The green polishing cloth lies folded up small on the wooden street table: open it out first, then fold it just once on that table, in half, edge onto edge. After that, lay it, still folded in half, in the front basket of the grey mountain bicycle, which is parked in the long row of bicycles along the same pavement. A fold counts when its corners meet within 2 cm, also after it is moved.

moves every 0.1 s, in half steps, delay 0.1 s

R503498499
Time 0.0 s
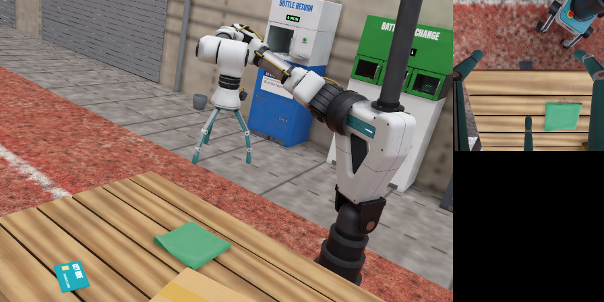C521 R512611529500600500538500408175t500404700i583548700m417548700e519537617

B500498504
B500494515
B499488530
B499482544
B499477557
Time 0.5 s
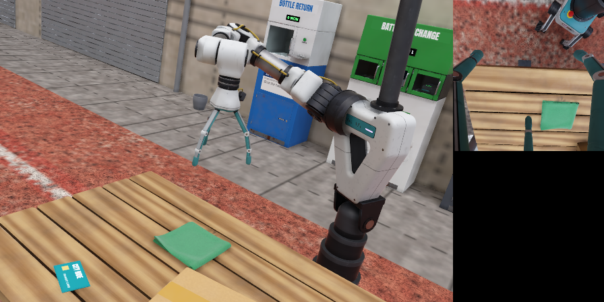C521 R510611522500600500547500412175t500404700i583548700m417548700e511537613

B500474567
B500471574
B500470577
B499470577
B499472574
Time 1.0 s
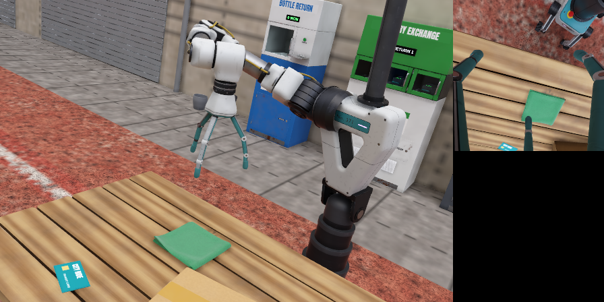C521 R509611507500600500566500425175t500404700i583548700m417548700e487537593

B500474568
B500478558
B500482545
B499488531
B500494516
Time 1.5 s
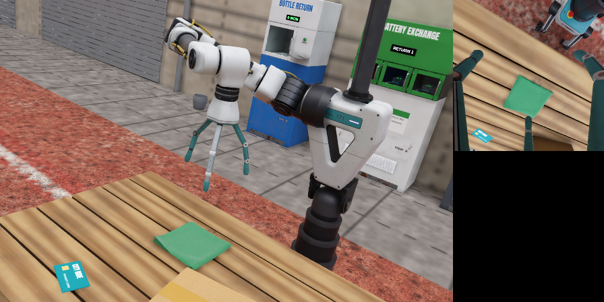C521 R511611495500600500579500439175t500404700i583548700m417548700e473537574

hold
hold
hold
hold
hold
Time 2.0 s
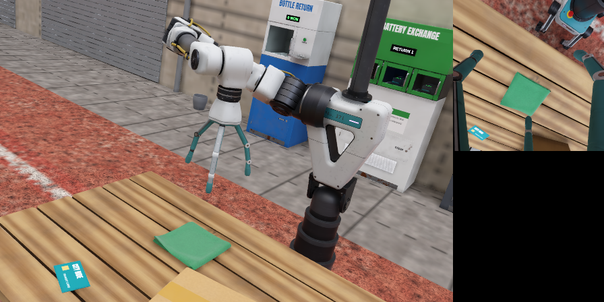C521 R511611494500600500580500440175t500404700i583548700m417548700e473537573

R498500496t500504500i497498500m503498500
R496500491t500509500i492495500m508495500
R493502484t500512500i490494500m510494500
R490502481t500511500i490495500m510495500
R489504480t500511500i490495500m510495500
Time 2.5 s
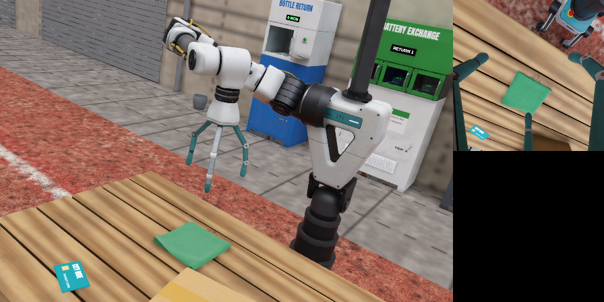C521 R510612492500600500580500440153t500417700i572541700m428541700e472537572

R488504477t500511500i490495500m510495500
R486504476t500511500i491494500m509494500
R485504473t500511500i491494500m509494500
R482504471t500511500i491494500m509494500
R483504469t500511500i490495500m510495500
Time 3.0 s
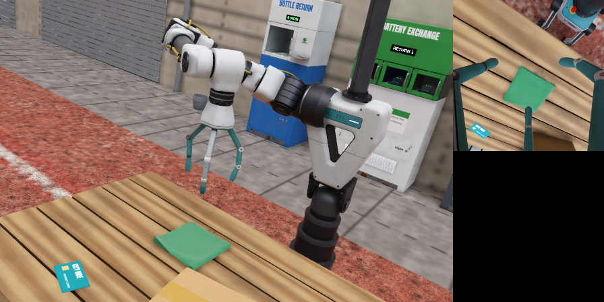C521 R506613487500600500580500440117t500435700i557532700m443532700e472538569

R482506467t500511500i490495500m510495500
R482506467t500511500i490495500m510494500
R480506466t500511500i490494500m510494500
R480506466t500512500i490494500m510494500
R480506466t500512500i490494500m510494500
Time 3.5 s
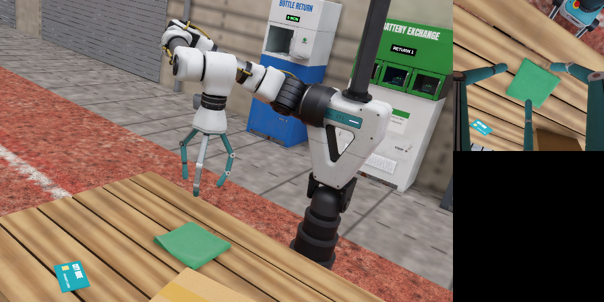C521 R502615480500600500580500440081t500454700i541524700m459524700e472538564

R480506466t500512500i490494500m510494500
R481504468t500512500i490494500m511494500e501502482
R482506471t500513500i489494500m511494500e502502480
R484504472t500513500i489494500m511494500e503498483
R484504475t500506500i490494500m510494500e502504480
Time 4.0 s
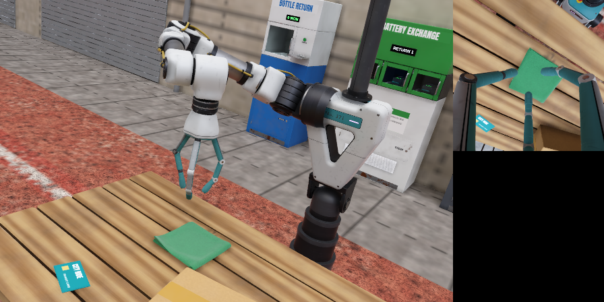C521 R498616474500600500580500440041t500475700i524514700m476514700e473539559

R486504476t500504500i495497500m505497500
R488504477t500504499i497498499m503498499
R489502480499502502500t500502500i499499500m501499500
R490502481
R491500483
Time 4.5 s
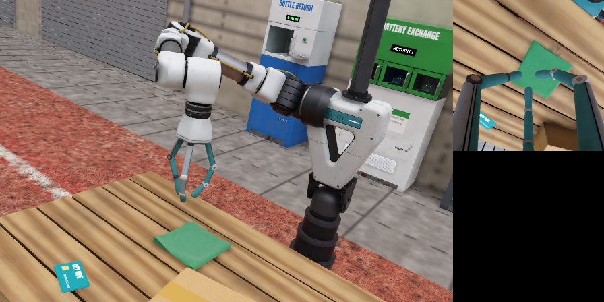C521 R495617469500600500579500439029t500480700i518511700m482510700e473539556

R495502485
R496500491
hold
hold
hold
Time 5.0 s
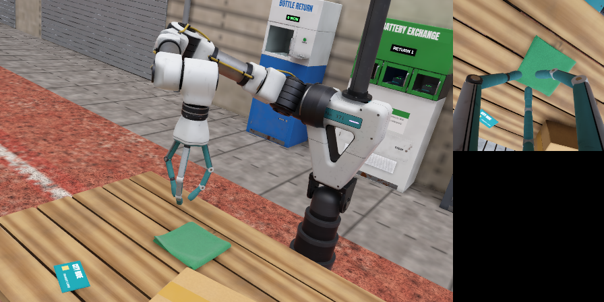C521 R493618467500600500579500439029t500479700i518511700m482510700e473539554

hold
hold
R504496500
R507496500
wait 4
R504522500
R504548500
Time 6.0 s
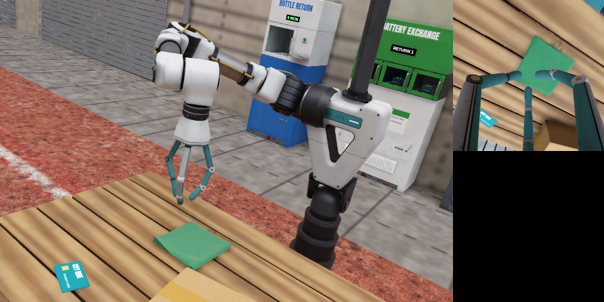C521 R494617467500600500579500439029t500479700i518511700m482510700e474539554

R505582499
R505600499
R505604499e491544488
R504598500e493540489
R503578502e494530494
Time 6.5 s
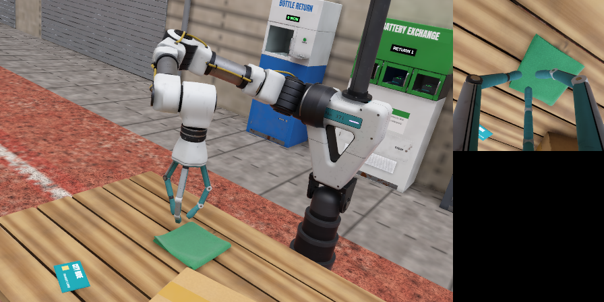C521 R494634467500600500579500439029t500479700i518510700m482510700e472547551

R503558502
R504534500
hold
hold
Rm500501500
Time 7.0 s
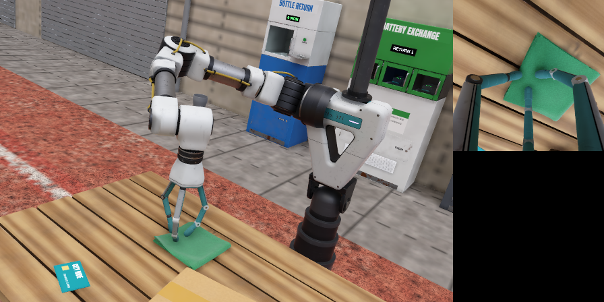C521 R494644467500600500579500439028t500480700i518510700m482510700e472549550

hold
Rt500499500
Rt500505500i495498500m505498500
hold
R502502501i495498500m505497500
Rt500504500i495497500m505497500
Rt500504500i495497500
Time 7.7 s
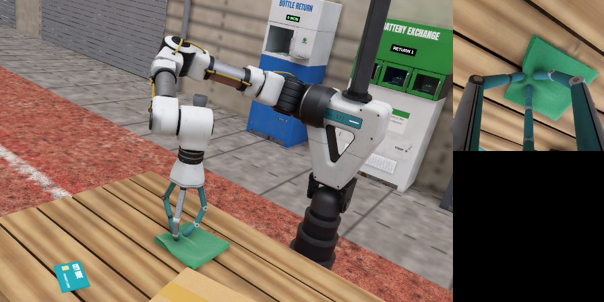C521 R494644467500600500579500439019t500484699i514508700m487508700e472549550

Rt500504500i495497500m505497500
Rt500504501i495497500m505497500
Rt500504501i495497500m505497500
Rt500505500i495497500m505497500
Rt500501499i494496499m506496499
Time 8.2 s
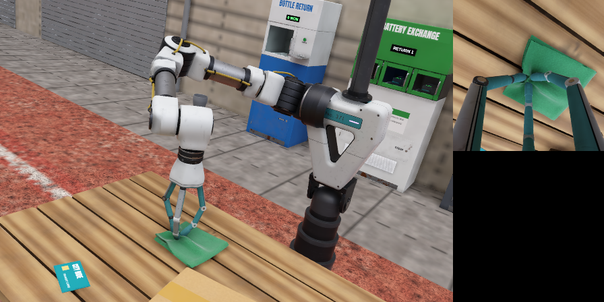C521 R494643467500600500579500439006t500489700i508504701m493505701e472549550

Rt500500499i493496499m506496499
Ri493496499m507495499
Rt500505499i493497497m507496497
Rt500510497i487494494m513493494
Rt500515495i481490491m519490491
Rt500514495i480490491m520490491
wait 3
R503500502
R506486501
R510468499
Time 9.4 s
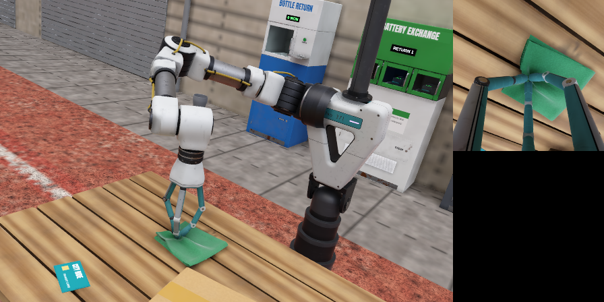C521 R495643467500600500579500439002t500492699i507503700m494503700e472549550

R515448497
R517438494
R516450496
hold
hold
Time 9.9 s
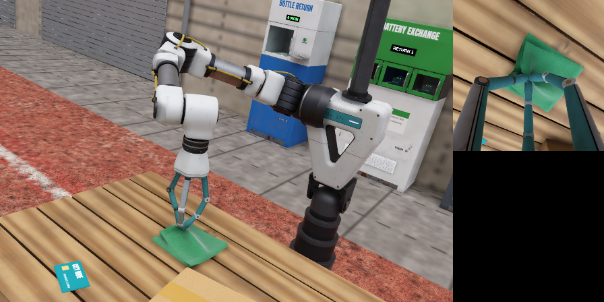C521 R497635466500600500579500439001t500492698i506503700m494503700e472546550

hold
R502496501
hold
R507484500
R516460496
R530432492
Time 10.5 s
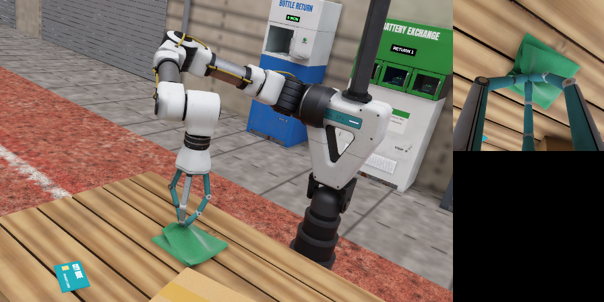C521 R497633466500600500579500439001t500492698i506503700m494503700e473545550

R538410490
R537418491
R525444493
R513472498
hold
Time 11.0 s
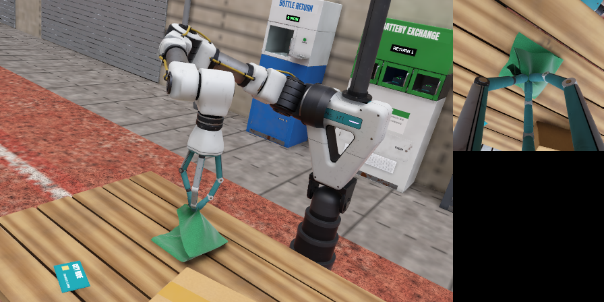C521 R503620464500600500579500439001t500492698i506503700m494503700e475539548

hold
hold
hold
R514472499e504486500
R526444499e510472499
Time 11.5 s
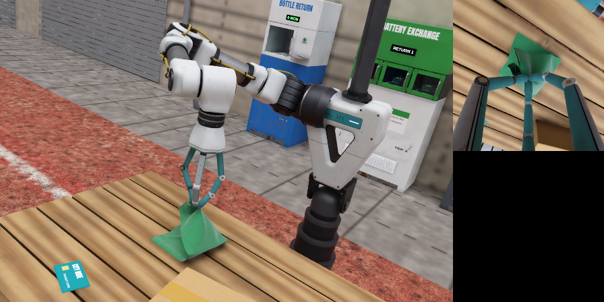C521 R503619464500600500579500439001t500492698i506503700m494503700e475539548

R539406499e518454497
R546384503
R548366504
R548360509
R544356511
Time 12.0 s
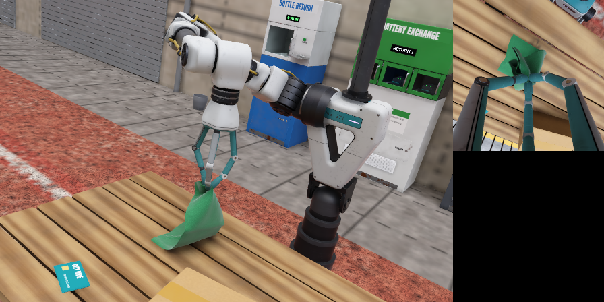C521 R510600464500600500579500439001t500492698i506503700m494503700e479528548

R541360512
R535372511
R529392510e526456503
R519428506
hold
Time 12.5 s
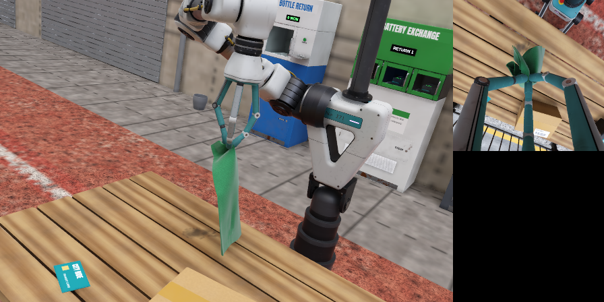C521 R517575467500600500579500439001t500492698i506503700m494503700e485518548

hold
hold
hold
hold
hold
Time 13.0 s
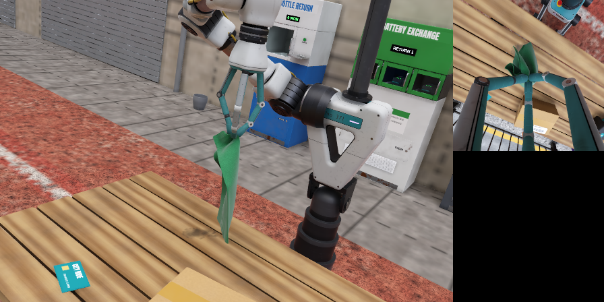C521 R517572467500600500579500439001t500492698i506503700m494503700e486517548

hold
hold
hold
hold
hold
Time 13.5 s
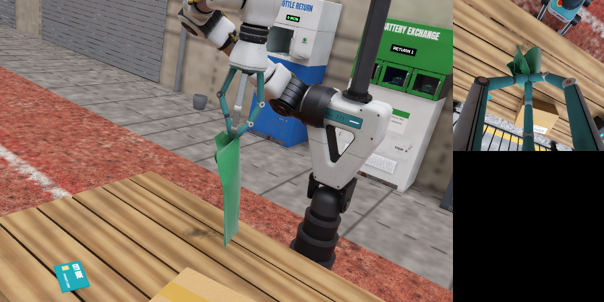C521 R517572467500600500579500439001t500492698i506503700m494503700e486517548

hold
hold
hold
hold
hold
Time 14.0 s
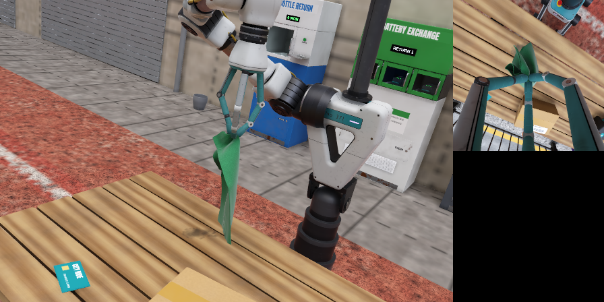C521 R517572467500600500579500439001t500492698i506503700m494503700e486517548

hold
hold
hold
hold
hold
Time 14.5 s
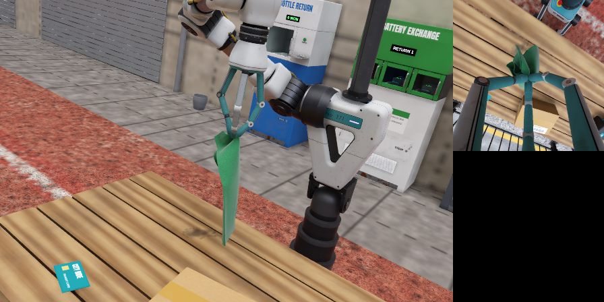C521 R517572467500600500579500439001t500492698i506503700m494503700e486517548

hold
hold
hold
hold
hold
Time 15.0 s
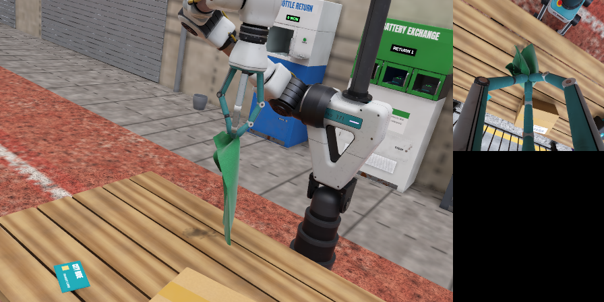C521 R517572467500600500579500439001t500492698i506503700m494503700e486517548

hold
hold
hold
hold
hold
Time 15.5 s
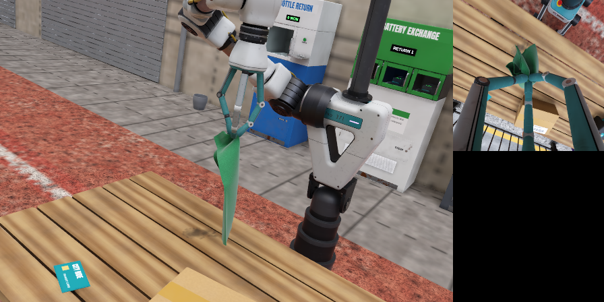C521 R517572467500600500579500439001t500492698i506503700m494503700e486517548

hold
hold
hold
hold
hold
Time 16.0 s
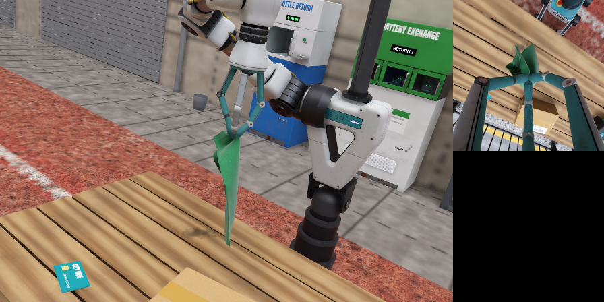C521 R517572467500600500579500439001t500492698i506503700m494503700e486517548

hold
hold
hold
hold
hold
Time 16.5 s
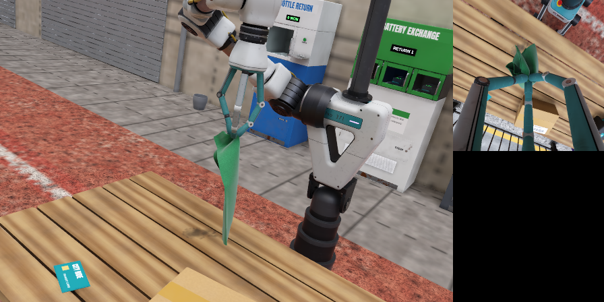C521 R517572467500600500579500439001t500492698i506503700m494503700e486517548

hold
hold
hold
hold
hold
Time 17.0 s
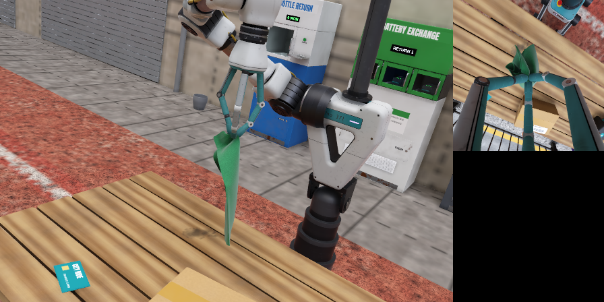C521 R517572467500600500579500439001t500492698i506503700m494503700e486517548

hold
hold
hold
hold
hold
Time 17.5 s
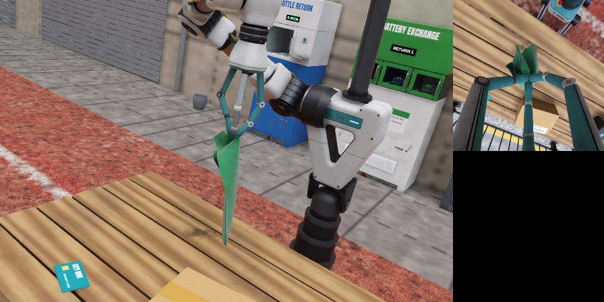C521 R517572467500600500579500439001t500492698i506503700m494503700e486517548

hold
hold
hold
hold
hold
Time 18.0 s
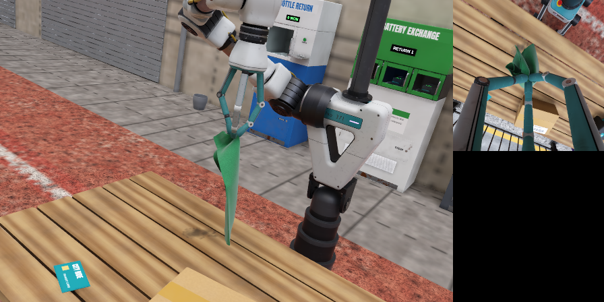C521 R517572467500600500579500439001t500492698i506503700m494503700e486517548

hold
hold
hold
hold
hold
hold
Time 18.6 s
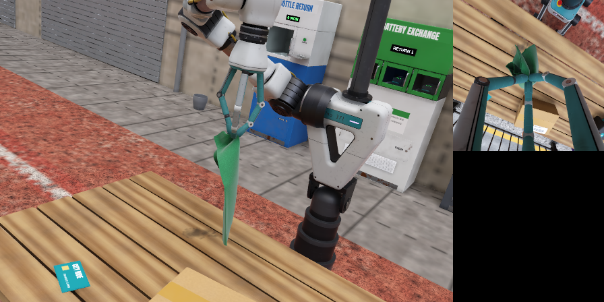C521 R517572467500600500579500439001t500492698i506503700m494503700e486517548

hold
hold
hold
hold
hold
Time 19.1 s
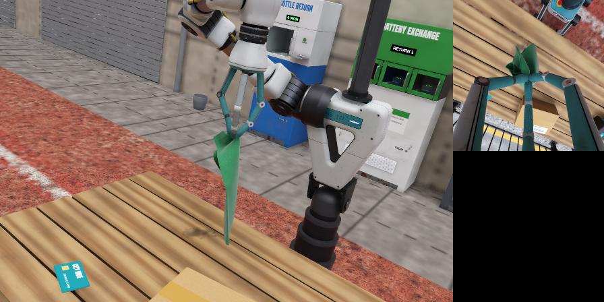C521 R517572467500600500579500439001t500492698i506503700m494503700e486517548

R500504509500516500500
R496514516500532500500
R492520523500546500500
R491524527500550500500
R491524527500552500500m519489491
R491526527500550500500
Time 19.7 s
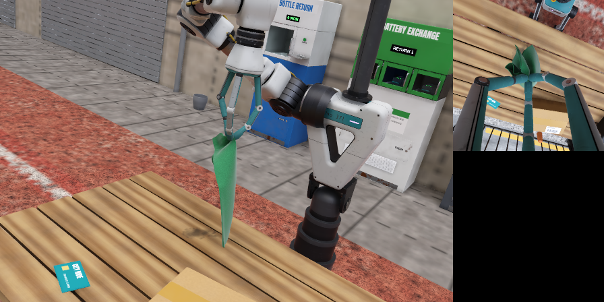C521 R516575470500600500563500422001t500492698i506503700m494503700e484518552

R491524525500548500500
R493522524500544500500e500488537
R492526523500536500500e515464543
R485536526500524500500e511472545
R475554532e495500545
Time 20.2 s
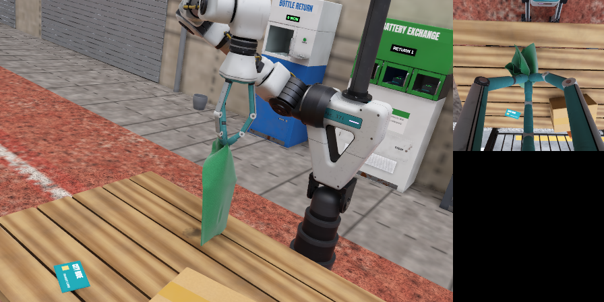C521 R513581475500600500537500407001t500492698i506503700m494503700e485515560

R460574537
R449586540
R446592543
R446594543500496500500
R444596542500486500500
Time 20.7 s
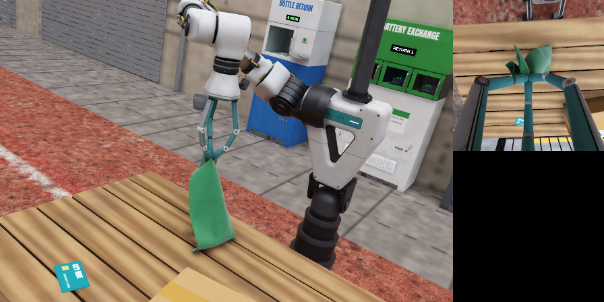C521 R504596482500600500533500406001t500492698i506503700m494503700e479523569

R440596540500478500500
R438594540500474500500e473562547
R437590542499472502500e479556548
R436590544501470503500e477566552
R433586545499470502500e478578550
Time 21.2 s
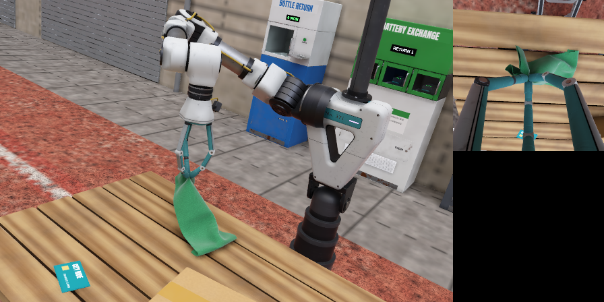C521 R492615490501600500547500412001t500492699i506503700m494503700e474535578

R430586545500470500500
R427582548500472500500e485580554
R426578550499472502500e491576557
R423572550501472503500
R420564551501472503500
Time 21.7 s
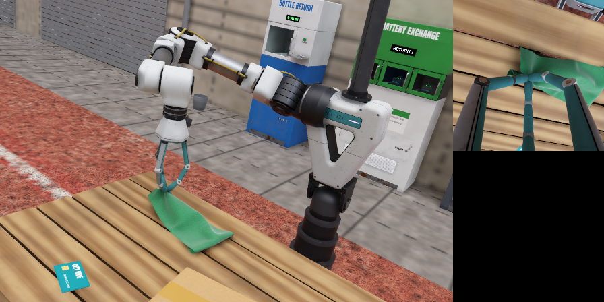C521 R477633500501600500564499423001t500492699i506503700m494503700e471550589

R424554549501472503500
R436542544500476500500
R453528533500484500500
R475514520
R491504508499496502500
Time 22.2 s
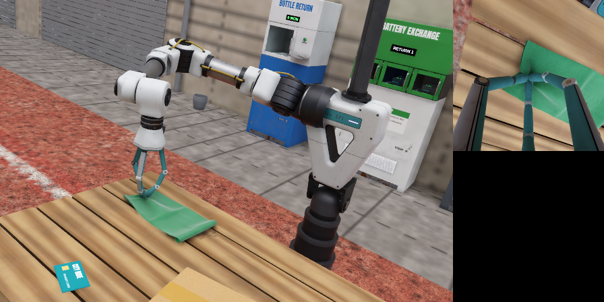C521 R463643508501600500575499434001t500492698i506503700m494503700e471556596

hold
R502496501
hold
hold
hold
R514474492502502501500
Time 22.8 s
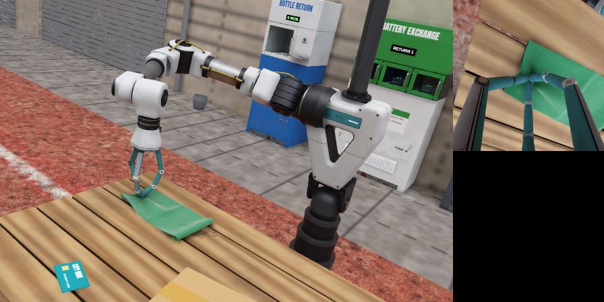C521 R462643509500600499576500435001t500492698i506503700m494503700e472556597

R526448483502506501500
R542418471500508500500
R555400465500508500500e500460475
R563390458500508500500e500454463
R570386455500508500500e502446455
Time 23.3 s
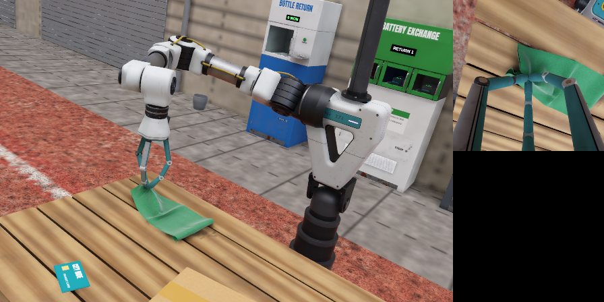C521 R469629504500600500573500432001t500492698i506503700m494503700e471550593

R574386450500510500500e504444449
R575386449500510500500
R576388447501510498500
R580392444501508498500
R582396441501508498500
